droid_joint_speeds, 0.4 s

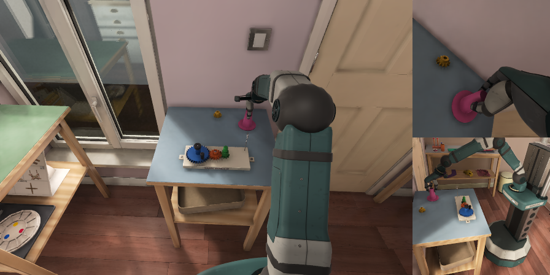R joints 13 36 83 24 0, 718 -134 870, 0 0 -100, 98 -22 0, 13, tips 15 27 124, 15 67 125, 6 44 68. Torso joints 480. Camera 21 161 1436, 71 -10 -70, -14 -99 0

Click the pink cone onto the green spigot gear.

[-0.13, -0.30, 0.24, 0.06, 0.00, 1.00, 0.000, -0.001, -0.002, 0.000, 0.000, 0.000, 0.000, 0.000, -0.006, 0.000]
